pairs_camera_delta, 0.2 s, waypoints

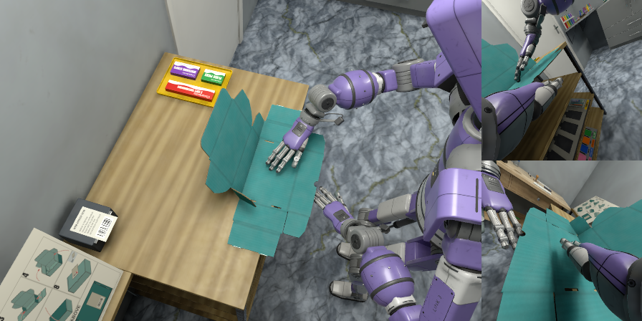R 177 -17 1305, -6 54 84, -70 58 -42, 26, tips 55 104 75, 27 144 96, 1 146 110, -18 143 99. L 298 188 1268, -6 33 94, 45 85 -27, 28, tips 55 -104 74, 27 -144 96, 4 -150 106, -18 -145 97. Base. Camera 1994, -2 -47 -88

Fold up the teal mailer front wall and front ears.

R: position x=-2 y=-20 z=-19 rotation rx=+7.5 ry=+6.7 rz=-4.8 grip=-8 thumb thumb_x=+0 thumb_y=+0 thumb_z=+0 index index_x=+0 index_y=+1 index_z=+0 middle middle_x=+0 middle_y=-16 middle_z=+12 ring ring_x=+0 ring_y=+1 ring_z=-1 | L: position x=-15 y=-3 z=+3 thumb thumb_x=+0 thumb_y=+0 thumb_z=+0 index index_x=+0 index_y=-1 index_z=+0 middle middle_x=+0 middle_y=-3 middle_z=-4 ring ring_x=+0 ring_y=+0 ring_z=+0 | base forward=+0 left=+0 turn_left=+0.0
